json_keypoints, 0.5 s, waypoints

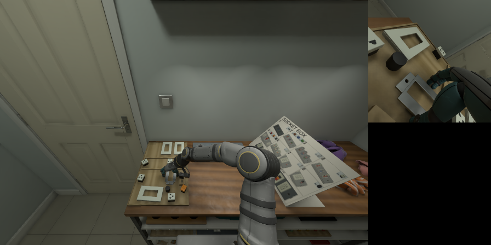R 445 235 21, 9 0 -100, 6 100 0, 66, tips 13 0 104, 21 78 105, 5 79 105. Base. Camera 28 159 677, 82 0 -57, 0 -100 0
{"arm": {"points": [434.0, 235.4, 140.9, 442.0, 192.0, 21.3, 447.4, 277.7, 21.4], "thumb": [12.9, 0.0, 104.1], "index": [20.6, 78.3, 105.5], "middle": [5.4, 78.8, 105.1]}, "base": [0.0, 0.0, 0.000]}

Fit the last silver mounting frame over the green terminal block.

{"arm": {"points": [433.7, 235.0, 140.6, 442.0, 196.6, 21.1, 446.8, 272.2, 21.1], "thumb": [12.9, 7.1, 104.1], "index": [19.8, 73.6, 105.4], "middle": [5.4, 73.8, 105.1]}, "base": [0.0, -0.2, 0.000]}
